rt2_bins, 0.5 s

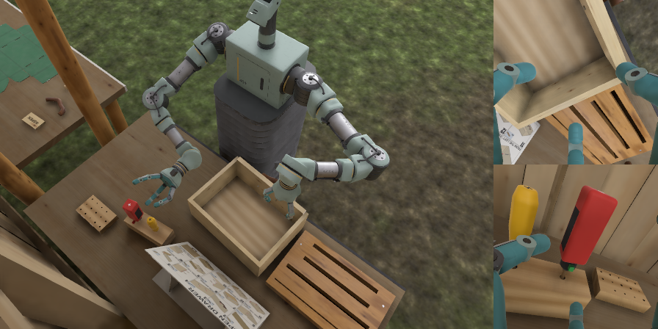R 677 -30 920, 100 3 0, 3 -99 -12, 124, tips 0 -38 146, 78 45 143, -71 42 147. L 401 387 1005, -1 -1 -100, -100 7 1, 89, tips 0 53 146, 45 -27 146, -45 -26 146. Base. Camera 911 605 2141, -41 -31 -86, -63 78 2

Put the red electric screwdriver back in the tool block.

0 100 91 127 128 127 128 33 128 128 128 128 128 128 128 128 128 128 128 129 128 128 128 95 128 128 128 128 128 128 128 128 128 128 128 128
